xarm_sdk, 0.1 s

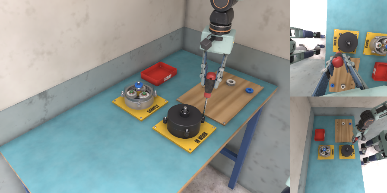R 439 35 1094, 1 0 -100, 94 35 1, 32. Base. Camera 83 720 1583, 56 -57 -60, -72 -70 -1
arm.set_servo_cartesian([439.5, 34.6, 1093.8, 179.7, 0.1, 110.3])
arm.set_gripper_position(196)
base.move(0.0, 0.0, 0.0)

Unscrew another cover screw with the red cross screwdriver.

arm.set_servo_cartesian([440.1, 32.4, 1091.8, 180.2, 0.2, 137.3])
arm.set_gripper_position(1)
